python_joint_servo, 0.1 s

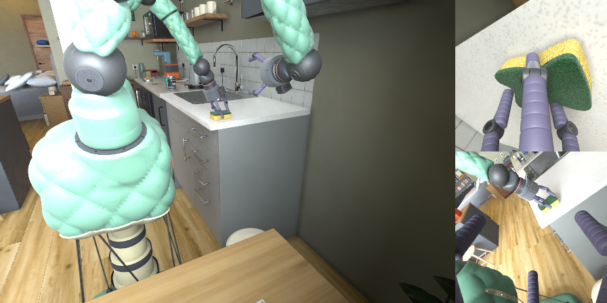R joints 12 19 26 98 63 72 42, 488 -39 1145, 2 98 -19, 100 -3 -6, 102. L joints 23 9 37 102 97 -10 148, 505 350 936, 40 5 -91, -91 -9 -41, 53. Torso joints 288. Camera 90 -777 1227, 34 86 -38, 93 -37 -2
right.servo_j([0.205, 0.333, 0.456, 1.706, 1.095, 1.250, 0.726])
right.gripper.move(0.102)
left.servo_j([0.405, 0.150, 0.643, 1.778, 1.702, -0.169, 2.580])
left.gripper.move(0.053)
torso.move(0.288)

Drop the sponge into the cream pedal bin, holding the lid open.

right.servo_j([0.205, 0.332, 0.456, 1.707, 1.096, 1.249, 0.726])
left.servo_j([0.291, 0.115, 0.606, 1.846, 1.783, -0.228, 2.597])
left.gripper.move(0.050)
